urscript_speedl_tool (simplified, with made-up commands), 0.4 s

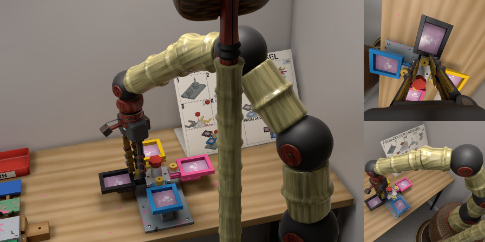R -175 953 1231, 1 100 0, -54 1 84, 32. Camera 1059, -3 54 84, 100 5 0

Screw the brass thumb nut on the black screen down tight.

speedl(in_tool([0.000, -0.001, -0.001, 0.00, 0.01, -1.54]), a=5)
rq_move(221)
